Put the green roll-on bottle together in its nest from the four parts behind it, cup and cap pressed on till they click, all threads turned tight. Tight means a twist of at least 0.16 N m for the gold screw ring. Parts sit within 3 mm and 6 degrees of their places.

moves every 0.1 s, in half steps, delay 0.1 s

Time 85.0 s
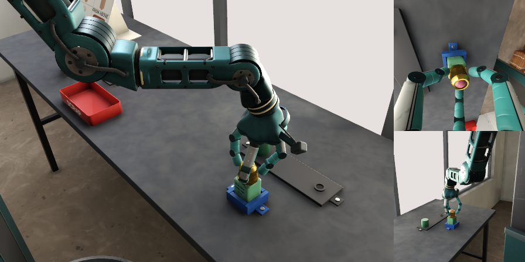C537 R518644402478597497404477486046t500469652i527516653m473516653e449571402

R500500500500496500500
R498500500500472500500
R498500502500444500500
R498500502500422500500
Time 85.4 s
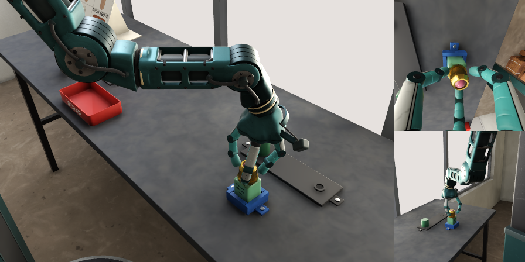C537 R518644402479597492409477466047t500469652i528516653m473516653e449571402

R498500502500406500500
R498500502500400500500
R498500502502400500500
R498500500502398502500
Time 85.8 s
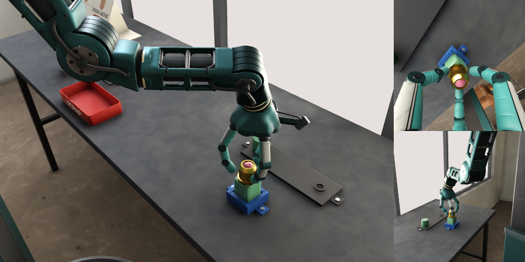C537 R517644403490597480455477414047t500468652i528516653m473516653e451570401

R498500500500398500500
R498498500500400500500
R496500500500400502500
R498500498500400500500
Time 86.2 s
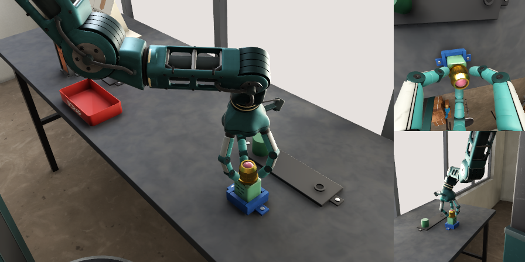C537 R517644402506597478528477407047t500468652i528516653m473516653e454568401

R498500498500400500500
R498500498500400502500
R498500498500398502500
R500498496500400500500
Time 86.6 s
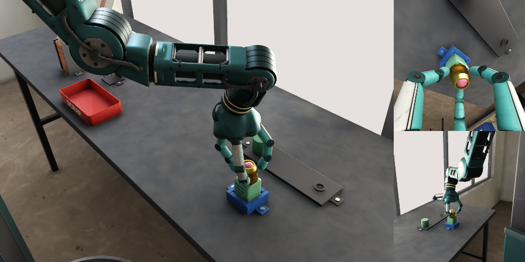C537 R517644402520597489585478452047t500468652i528516653m473516653e457567402

R500500496500400500500
R500500498500400500500
R500500498500398500500
R502500498498398500500
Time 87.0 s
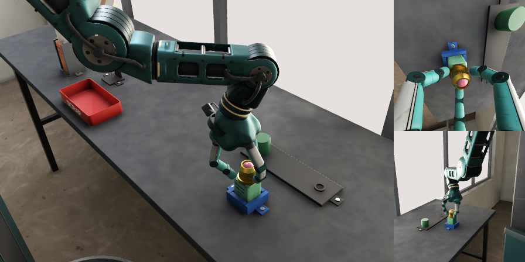C537 R517644402522597506594477524047t500468652i528516653m473516653e457567402

R502500498498400500500
R502500500500400500500
R502500500500400500500
R502498500500400500500
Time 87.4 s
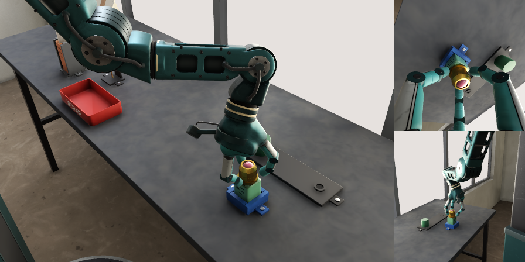C537 R517644402512597520552477582047t500468652i528516653m473516653e455568403

R504498500500398500500
R502500500500398500500
R502500502500400498500
R502500502500400498500
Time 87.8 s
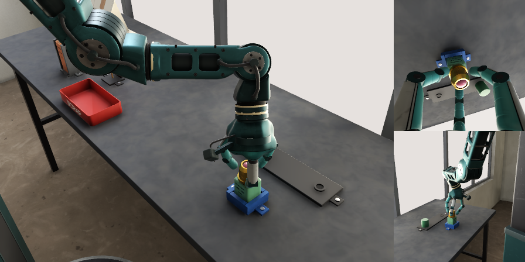C537 R518643402495597523480477595047t500468652i528516653m473516653e452569404

R502500502500400498500
R502500502500400500500
R502500502500402500500
R502500502500420498500
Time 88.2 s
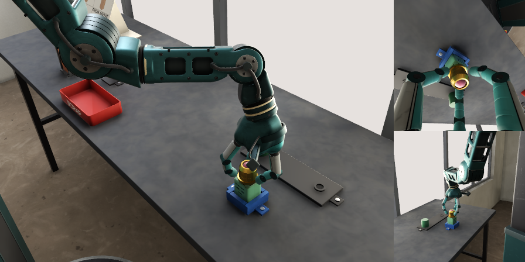C537 R518643402481597513420477556047t500468652i528516653m473516653e450570403

R500500500500442498500
R500500500500468500500
R500500500500490500500
R500500500
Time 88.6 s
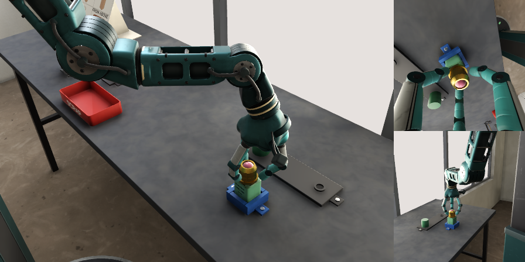C537 R518643402479597507408477531047t500468652i528516653m473516653e449571403

hold
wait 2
R498500500500502500500t500505500i495497500m505497500
R498502500500504500500
R500502500500506500500m505497500
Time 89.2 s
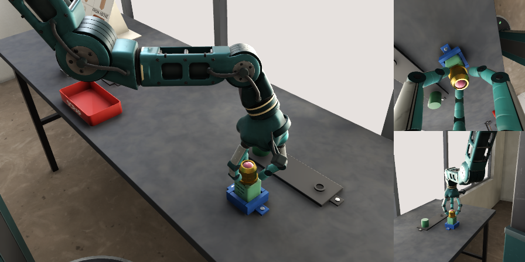C537 R518644402479597508408477533040t500472652i525514653m476514653e449571403

R500500500500506500500t500505500i495497500m505497500
R500500500500512500500t500499500i495497500m501499500
R500500500500522500500t500499500i498499500
R498500498500544500500t500506498i492496497m509495496
